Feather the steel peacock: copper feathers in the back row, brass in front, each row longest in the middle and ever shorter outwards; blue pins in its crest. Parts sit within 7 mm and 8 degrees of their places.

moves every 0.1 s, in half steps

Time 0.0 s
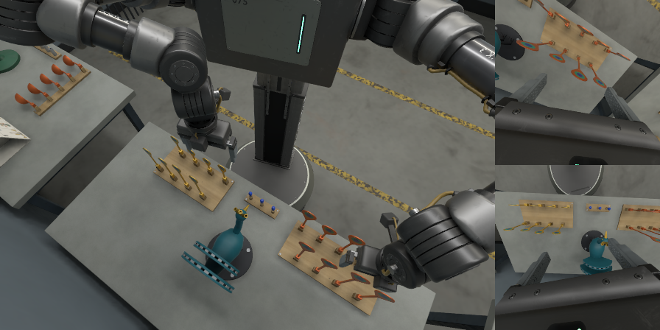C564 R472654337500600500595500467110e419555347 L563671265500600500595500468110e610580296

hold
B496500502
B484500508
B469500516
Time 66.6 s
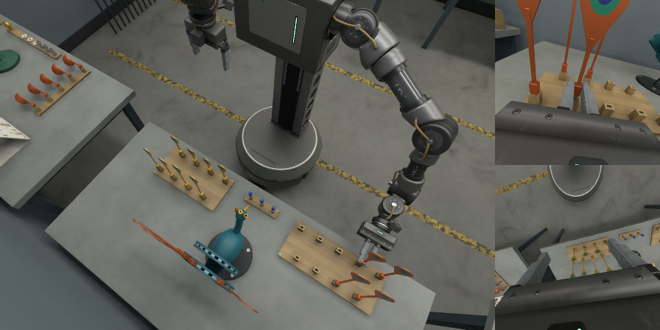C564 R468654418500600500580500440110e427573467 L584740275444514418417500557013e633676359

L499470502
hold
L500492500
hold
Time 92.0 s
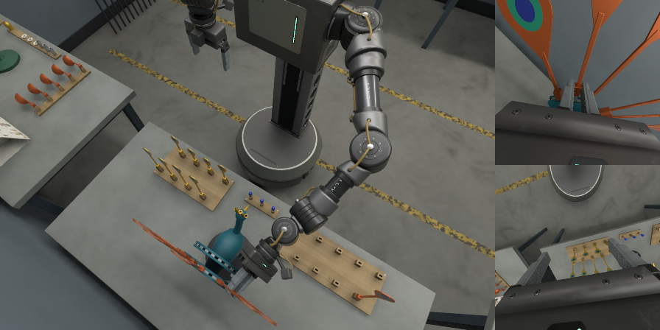C564 R468654418500600500580500440110e427574467 L480698255429518431445426538013e576663338

L487514511
L490510507
L492506506
hold
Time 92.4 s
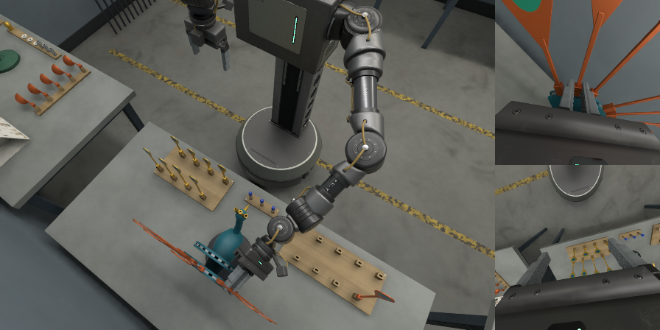C564 R468654418500600500580500440110e427574467 L477701256429518431444426538013e574665339

L499500502
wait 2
L499500502500500500510
L499500502500500500505
hold
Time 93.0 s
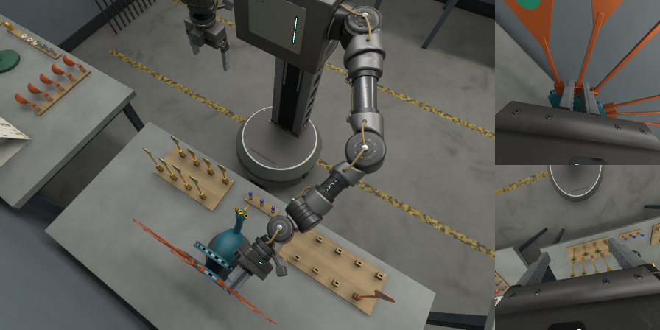C564 R468654418500600500580500440110e427574467 L477702257429518431444426538013e574665339

hold
L503498503
L510496509
L521494521
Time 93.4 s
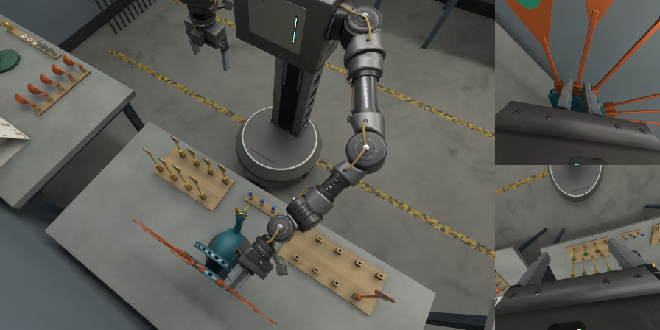C564 R468654418500600500580500440110e427574467 L478701257429518431444426538018e575665338

L535492531
L554496536499500498512
L574504533498500493500
L590518526496502486500
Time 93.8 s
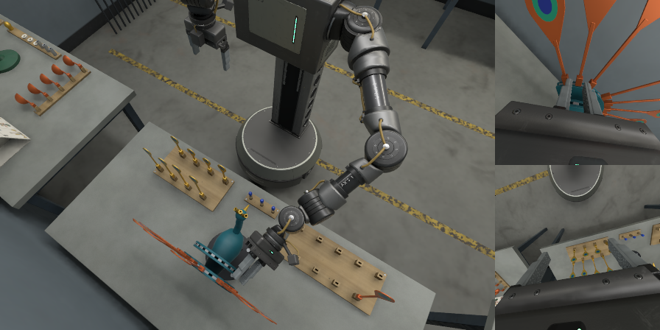C564 R468654418500600500580500440110e427574467 L487701264430519431443427538028e588662338

L604528515493502481500
L609534510491502479500e584482513
L610538507493502475500
L607538505491504473500
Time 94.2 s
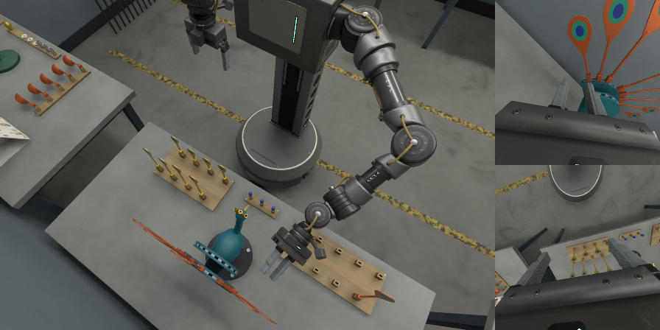C564 R468654418500600500580500440110e427573467 L508707266432525431434438542030e604659340

L605542503491504473500
L605542503489504472500
L606540501489504472500
L604540500489504472500
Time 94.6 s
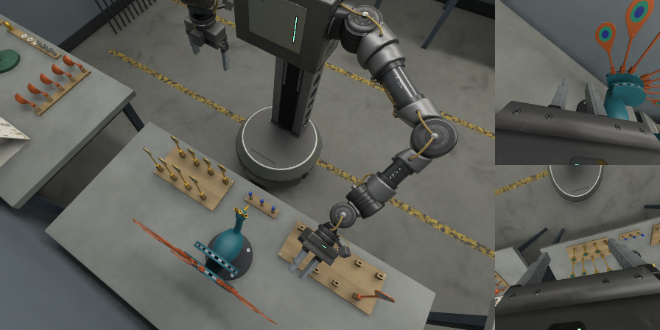C564 R468654418500600500580500440110e427573467 L529715266436532430425455548030e617658344

L604540500491502473500
L604542499492502471500
L603540496491504473500e540492520
L606542493489504472500e534494518
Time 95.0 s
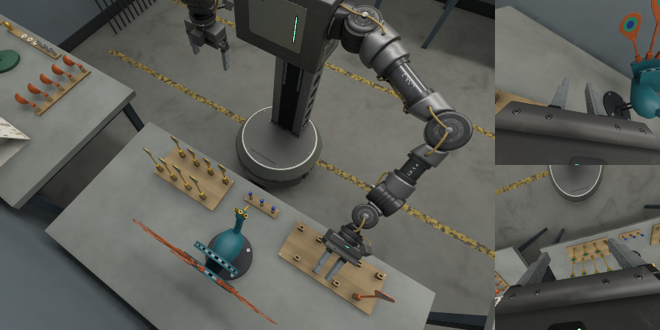C564 R468654418500600500580500440110e427573467 L546722266441539430420470551030e626656349

L607544489491504474500e529498516
L604544486490502476500e521502514
L601546481492502477500
L593544474493502479500
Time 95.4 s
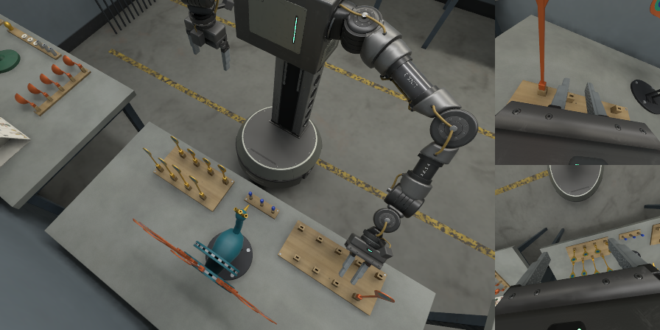C564 R468654418500600500580500440110e427573467 L567730264446544428417488555030e631657351

L579544471495502482500
L555538468495502488500
L532534468496500493500
L505528466
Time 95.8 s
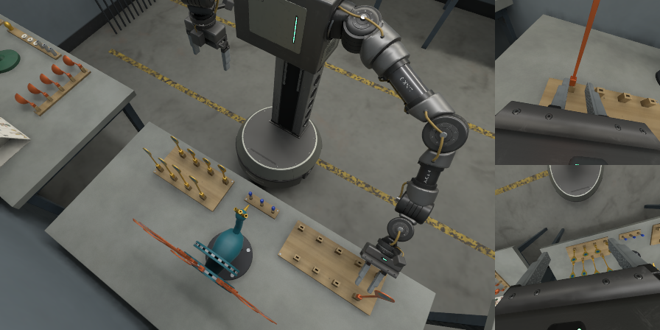C564 R468654418500600500580500440110e427573467 L581739258449547427418499557030e628662350

L488526463499500498500
L480520467
L482516476
L490508485
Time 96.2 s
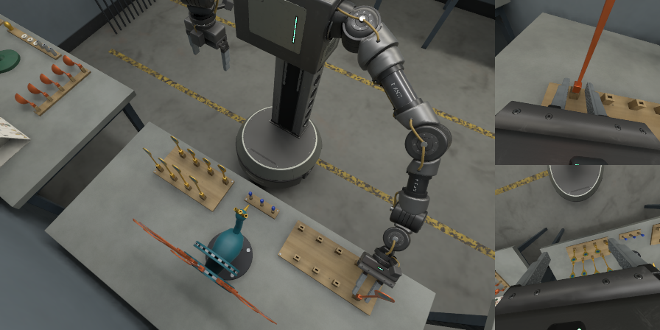C564 R468654418500600500580500440110e427573467 L579743251450547427418500557030e620669348

hold
hold
hold
L500500500500500500478
hold
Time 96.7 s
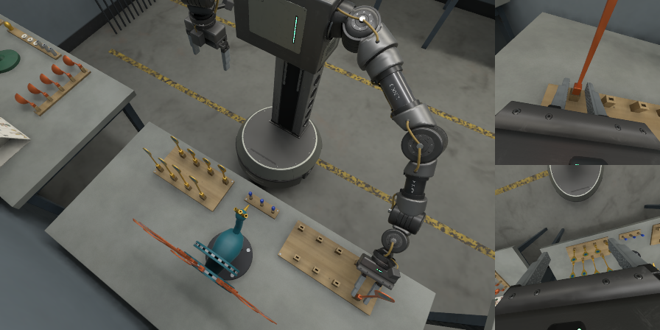C564 R468654418500600500580500440110e427573467 L578744250450547427418500557030e618670348

hold
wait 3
L500498500500500500495
hold
hold
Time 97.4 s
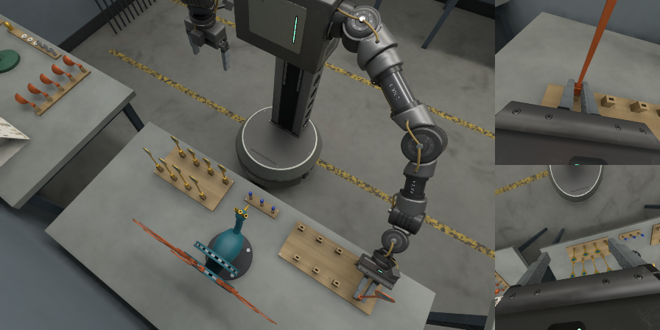C564 R468654418500600500580500440110e427573467 L578744250450547427418500557013e618670348

L500490500
L500482500
L500470500
L499464502
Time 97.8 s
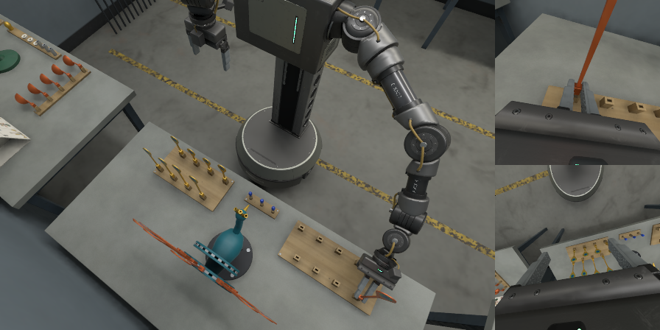C564 R468654418500600500580500440110e427573467 L578743250450547427418500557013e620667348

L499464502
L500470500
L500482500
hold
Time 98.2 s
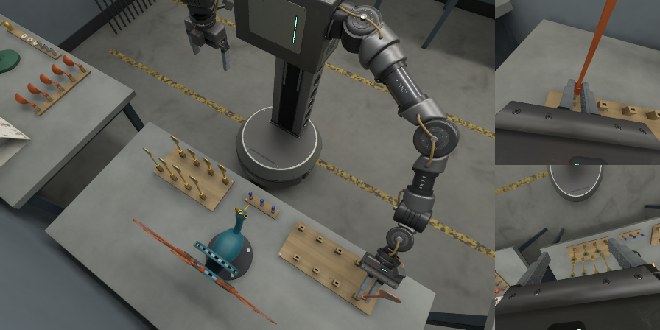C564 R468654418500600500580500440110e427573467 L578736250450547427418500557013e623663348

hold
hold
L493494504
L481488509
L459478513
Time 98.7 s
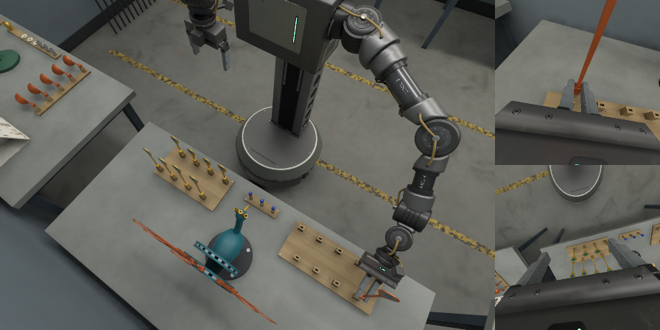C564 R468654418500600500580500440110e427573467 L577735251450547427418500557013e623662348

L439468516
L415458520501500502500e493466490
L403450518
L392446515501500504500
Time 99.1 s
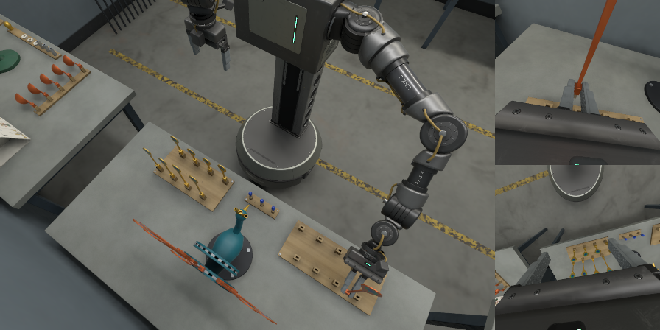C564 R468654418500600500580500440110e427573467 L565730253450547427417499556013e622656346

L389444510502500507500
L387446509504500507500
L387444509504500509500
L390448512504500509500
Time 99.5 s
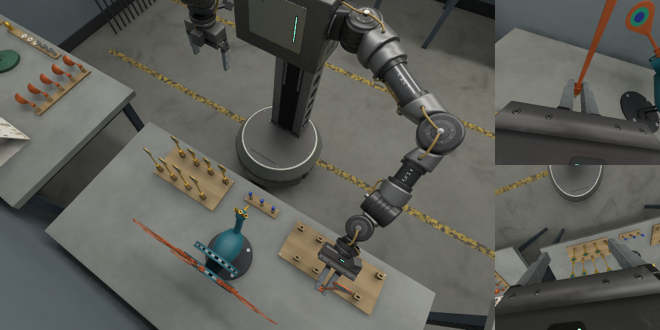C564 R468654418500600500580500440110e427573467 L541718256448546428417494556013e616652343

L387448516505500512500e446478478
L388448520506502510500
L391446525506502510500
L394446528507500510500
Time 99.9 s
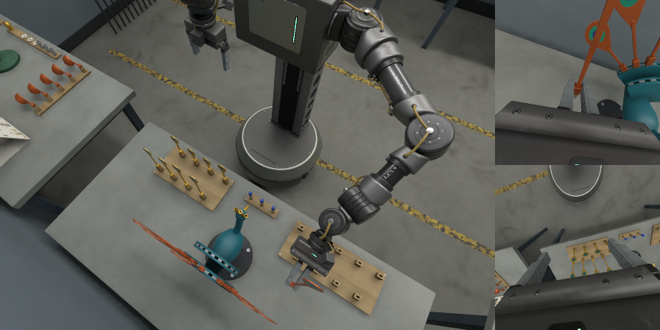C564 R468654418500600500580500440110e427573467 L519708259444545430418486556013e605648339

L394444530507500510500
L396444529506500508500
L395440526506500508500
L393438524506500508500e426468491
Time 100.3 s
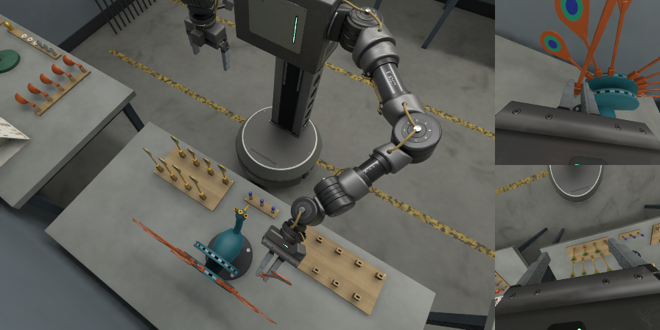C564 R468654418500600500580500440110e427573467 L498697265442545432420478555013e594644337

L397440518505500505500
L400446509503500503500
L404456500503500503500
L416472489503500503500
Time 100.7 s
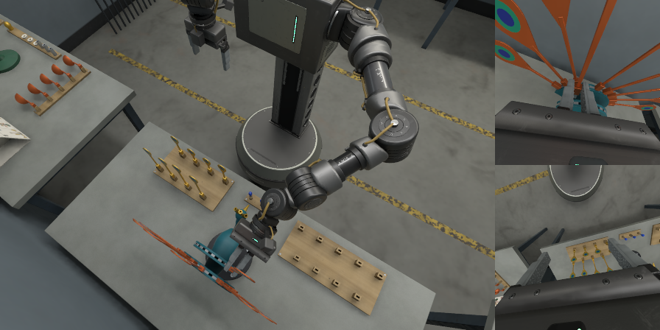C564 R468654418500600500580500440110e427573467 L479687267440545434420474555013e577639336

L437488480
L459500478
L478504483
L492504491
